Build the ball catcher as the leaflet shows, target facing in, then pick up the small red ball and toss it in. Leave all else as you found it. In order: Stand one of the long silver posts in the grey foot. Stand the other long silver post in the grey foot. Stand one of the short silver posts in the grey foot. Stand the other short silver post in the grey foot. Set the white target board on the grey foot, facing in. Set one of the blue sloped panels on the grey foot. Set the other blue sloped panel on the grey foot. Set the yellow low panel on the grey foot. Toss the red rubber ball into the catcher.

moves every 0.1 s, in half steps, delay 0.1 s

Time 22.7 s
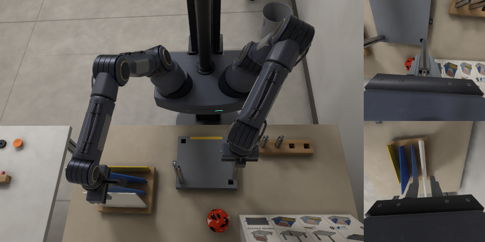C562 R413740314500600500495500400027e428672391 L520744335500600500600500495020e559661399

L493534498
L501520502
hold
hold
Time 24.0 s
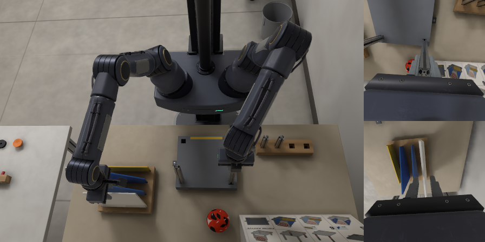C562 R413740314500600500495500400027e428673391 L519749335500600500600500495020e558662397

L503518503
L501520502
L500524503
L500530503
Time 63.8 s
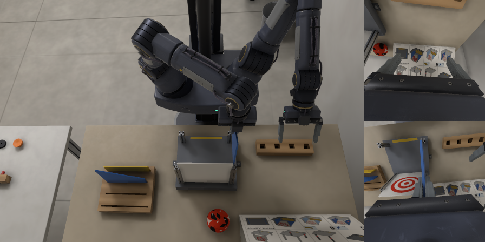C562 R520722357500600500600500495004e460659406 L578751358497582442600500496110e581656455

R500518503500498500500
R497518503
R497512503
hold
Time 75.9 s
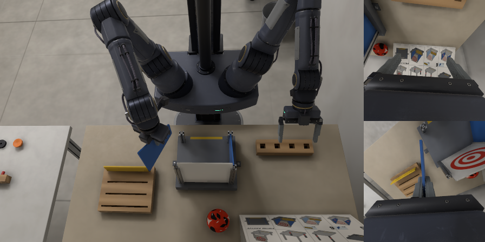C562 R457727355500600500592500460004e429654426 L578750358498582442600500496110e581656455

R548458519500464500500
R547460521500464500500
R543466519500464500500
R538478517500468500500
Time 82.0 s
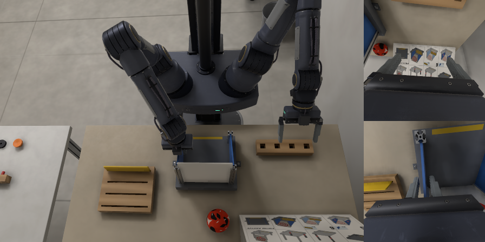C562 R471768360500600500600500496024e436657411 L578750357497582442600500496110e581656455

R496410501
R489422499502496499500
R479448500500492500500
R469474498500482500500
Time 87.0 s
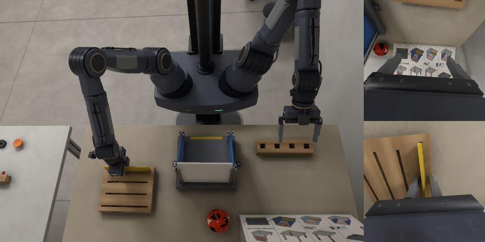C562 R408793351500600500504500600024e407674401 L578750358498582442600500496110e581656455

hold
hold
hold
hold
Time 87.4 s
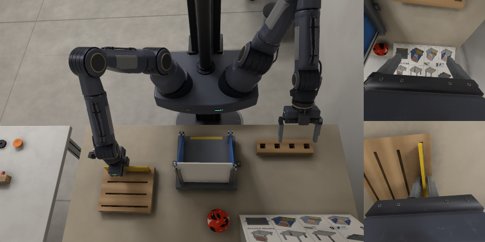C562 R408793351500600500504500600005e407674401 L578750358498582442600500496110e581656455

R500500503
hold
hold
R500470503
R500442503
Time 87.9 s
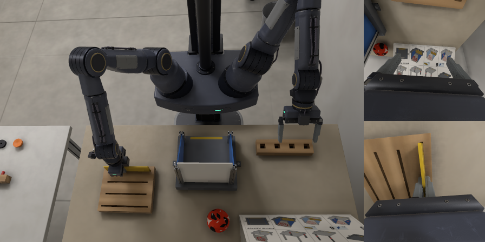C562 R408791351500600500504500600004e408673402 L578750358498582442600500496110e581656455

R504426505
R512426511
R532432531
R553440552
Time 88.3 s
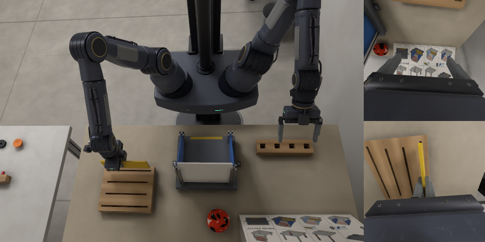C562 R411776354500600500504500600004e411665413 L578750358498582442600500496110e581656455

R566446565
R567448566
R570450566
R569450565
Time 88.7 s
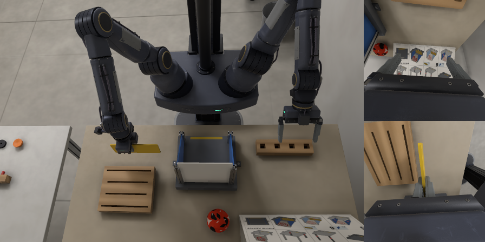C562 R426765367499600499504501600004e416657428 L578750358498582442600500496110e581656455

R573454561
R579458556
R589464548
R596472538
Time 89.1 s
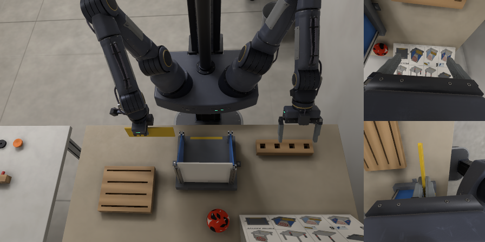C562 R443756379499600499504501600004e419654440 L578750358498582442600500496110e581656455

R602482526
R605490515
R605498505
R607502498
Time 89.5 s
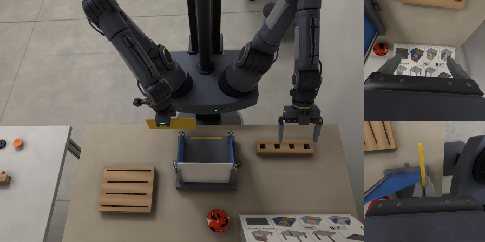C562 R465753383499600500504500600004e421654433 L578750358498582442600500496110e581656455

R607506492
R604508492
R593514494
R570520495
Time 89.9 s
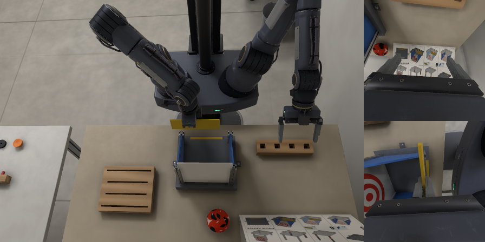C562 R487755381499600500504500600004e431656417 L578750358498582442600500496110e581656455

R540528497
R514532501
R500522503
hold
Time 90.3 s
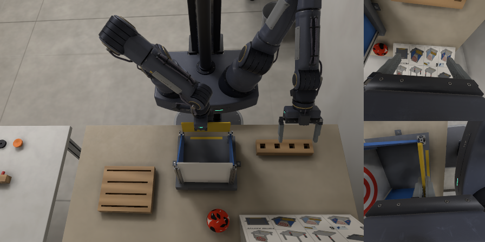C562 R493761381500600500504500600004e436658410 L578750358498582442600500496110e581656455

hold
hold
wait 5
R497506503500502500500
R497514503
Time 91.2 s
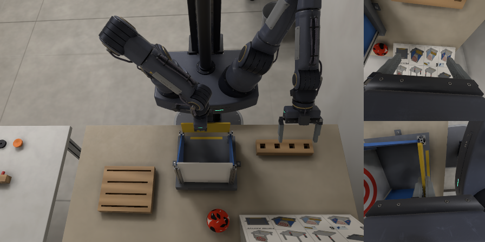C562 R492762381500600500505500600004e436658410 L578750358498582442600500496110e581656455

R498520501
R498518501
R498510501
hold
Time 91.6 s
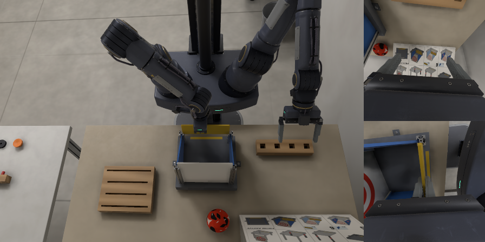C562 R492766381500600500505500600004e437659408 L578750358498582442600500496110e581656455

hold
hold
R498530504
R500560503499500498500
R498572501
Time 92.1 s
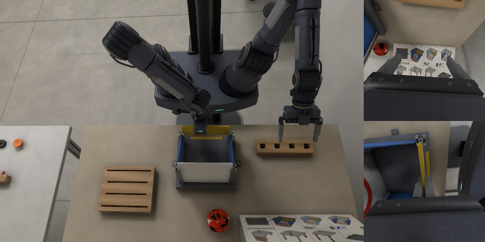C562 R492772381500600500505500600004e440661404 L578750358498582442600500496110e581656455

R498568501
R498554501
R500538503
R498520504
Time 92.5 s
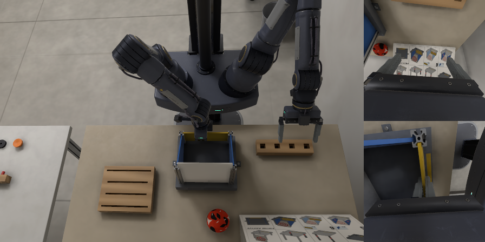C562 R492785381500600500505500600004e446665396 L578750358498582442600500496110e581656455

hold
hold
R498504501500500500521
hold
hold
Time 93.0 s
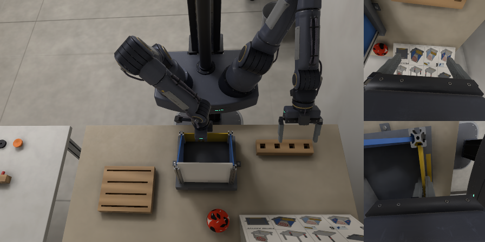C562 R492785381500600499505501600010e447665396 L578751358498582442600500496110e581656455

hold
hold
hold
hold
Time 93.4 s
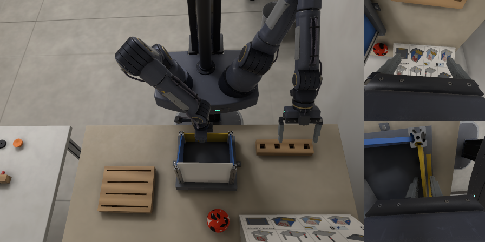C562 R492786381500600500505500600025e447665396 L578750358497582442600500496110e581656455

hold
R498466501
R498432501
R498414504
R498408501
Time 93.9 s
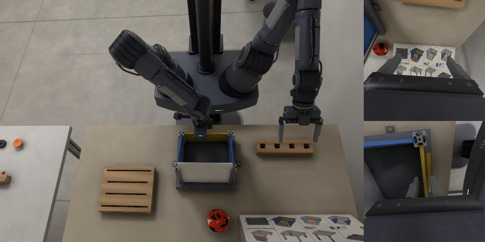C562 R492774381500600499505501600025e440661403 L578750358497582442600500496110e581656455

R498404489500500497500
R498408473500500494508
R498414452500500487500
R496424434500502482515
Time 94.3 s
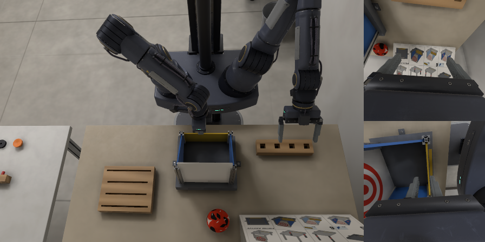C562 R492754375505600499505501600033e432657413 L578750358497582442600500496110e581656455

R493428421499504480500
R495432420499502480506
R496432422499502480500
R495432420497504479507
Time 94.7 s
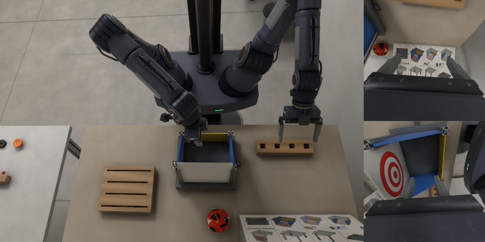C562 R491739357520598498507500600046e427659412 L578750358497582442600500496110e581656455

R495432420497504479500
R496432419499502480507
R495436417497502479500
R495444415496504477512
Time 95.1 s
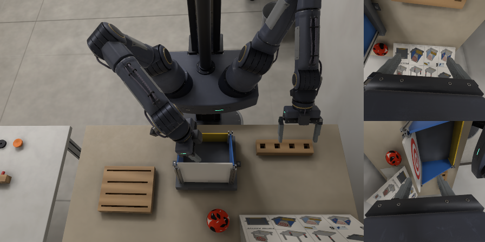C562 R490724339536593497509500600060e426662406 L578750358498582442600500496110e581656455

R496466409496504474500
R495492402496504471513
R496528409496504471500
R496556422496504471510
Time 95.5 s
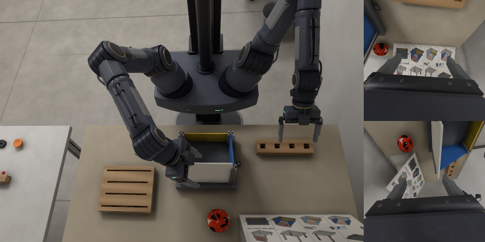C562 R489722318553584494512500599085e424672393 L578750358498582442600500496110e581656455

R498574439496504474500
R498586449496504477510
R502592453495504478500
R503590458496504480505
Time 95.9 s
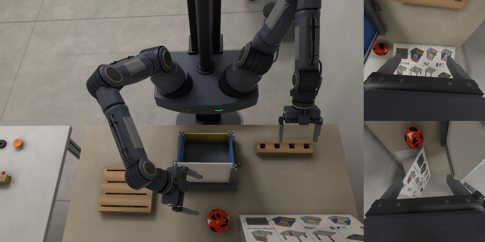C562 R489740306567573490514500599105e419685383 L578750358498582442600500496110e581656455

R508586467497504484500
R516582476498502489500
R522576486
R525572492
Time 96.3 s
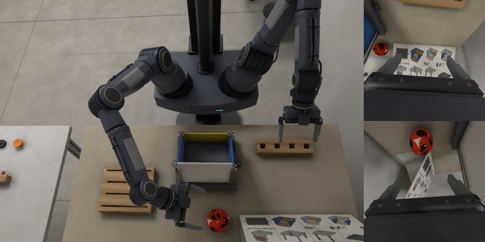C562 R492759299574567489516500599110e418698375 L578750358498582442600500496110e581656455

R527570495
R530570495
R527560498
R521546500
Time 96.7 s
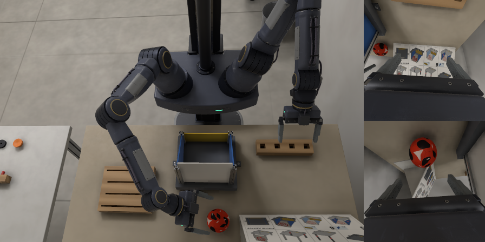C562 R498774298573567489516500599110e422707370 L578750358498582442600500496110e581656455

R511524501
hold
hold
hold
hold
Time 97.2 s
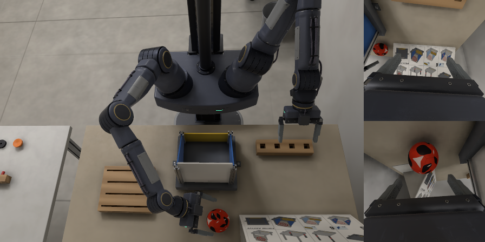C562 R500777298573567488516500599110e423709369 L578750358498582442600500496110e581656455

R511530501500502500500
R524560500
R531572500
R529564496
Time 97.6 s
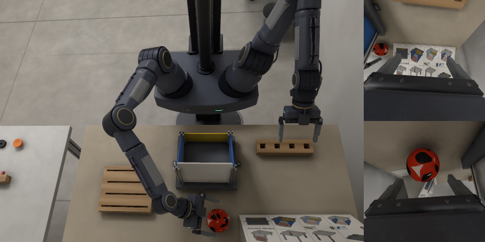C562 R504787297573567488516500599110e426715366 L578750358498582442600500496110e581656455

R524556498
R520548499
R511528501
hold
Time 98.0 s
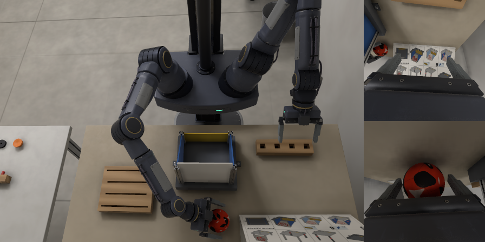C562 R509798297573567488517500599110e430723364 L578750358498582442600500496110e581656455

hold
R498498501499500498468
hold
R500498503500500500500
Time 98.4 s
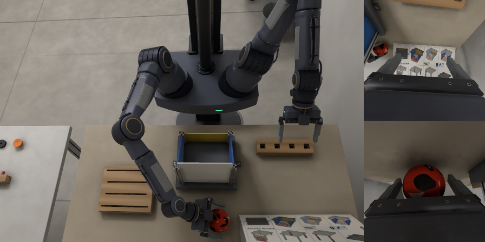C562 R509798296574566488517500599110e429724364 L578750358498582442600500496110e581656455

hold
hold
R498498501
hold
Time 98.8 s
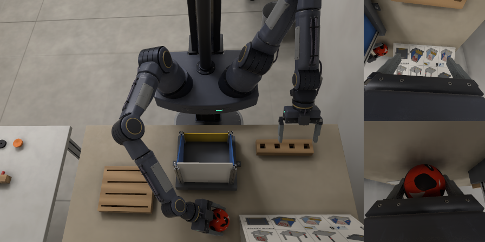C562 R509798297573567488517500599083e429723364 L578750358498582442600500496110e581656455

hold
hold
R500498503500500500494
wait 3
R498498501
hold
hold
R500464503
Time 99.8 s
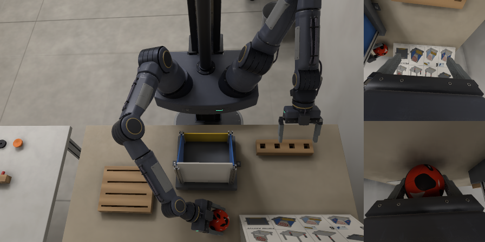C562 R509798297573567488517500599081e429723364 L578750358498582442600500496110e581656455

R500430503
R498408501
R498402501
R495398504
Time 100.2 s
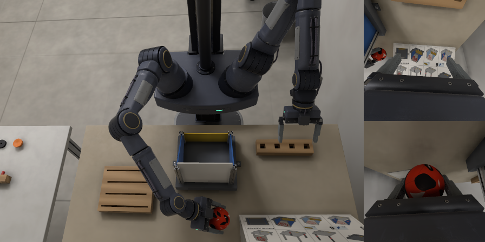C562 R509783297573567487517500599081e428711367 L578750358498582442600500496110e581656455

R491400511500502500500
R476406518501512504500
R460410527504522507500
R448414537505528509500
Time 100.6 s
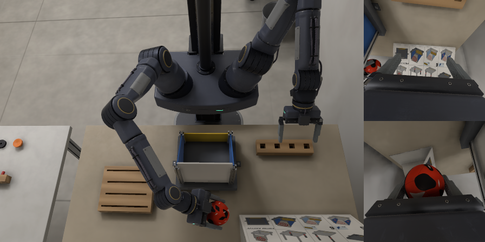C562 R505762299571568483523500597081e425694375 L578751358497582442600500496110e581656455

R439418542505532512500
R438424545505532512500
R440422547506532510500
R445422550506534510500
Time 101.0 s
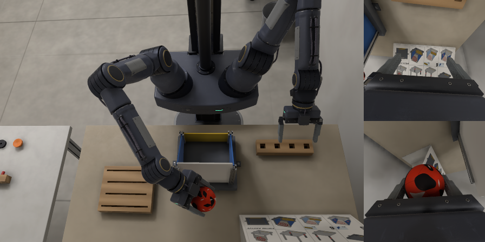C562 R492745308560574470546499589081e422673393 L578750358497582442600500496110e581656455

R450422556506534510500
R458422562508534512500
R468424567509534511500
R480426572511534509500
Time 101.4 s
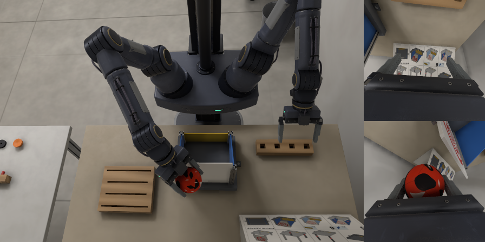C562 R483728320545580460567499574081e425659414 L578750358498582442600500496110e581656455

R490428580511534506500
R499434582512534505500
R506436587512534505500
R512436587512532505500
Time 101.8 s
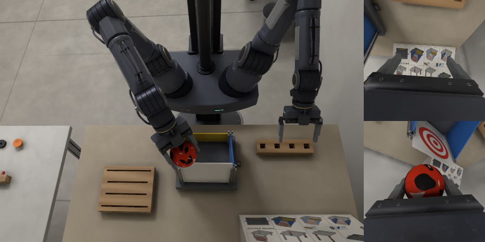C562 R481714337531585457584497554081e425653432 L578750358498582442600500496110e581656455

R513436589514532507500
R515438588514532507500
R516436589512532505500
R516436589512532505500
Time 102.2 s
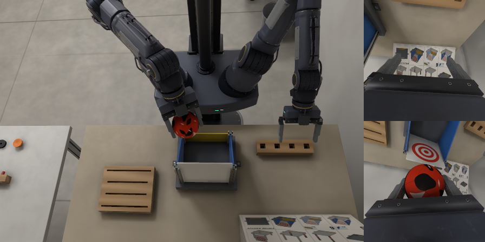C562 R484700356517590459595497532081e423653440 L578750358498582442600500496110e581656455

R517436591512532505500
R517436591512532505500
R513440586512530505500
R513448576512528505500
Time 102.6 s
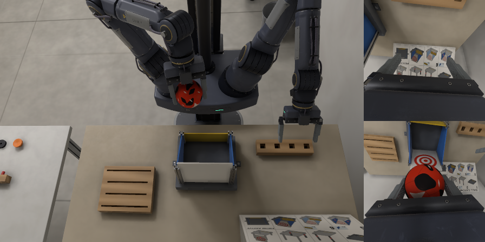C562 R487687375505593464600498508081e424653441 L578750358498582442600500496110e581656455

R511460559510520505500
R506478532505510503500
hold
R500498503
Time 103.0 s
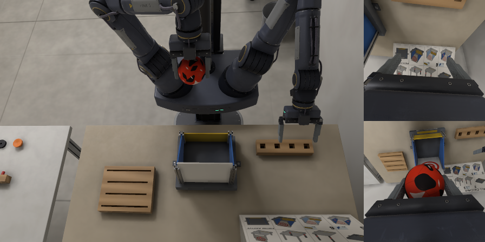C562 R489680385498595469600500495081e426652440 L578750358498582442600500496110e581656455

hold
hold
B494501500
B483502500
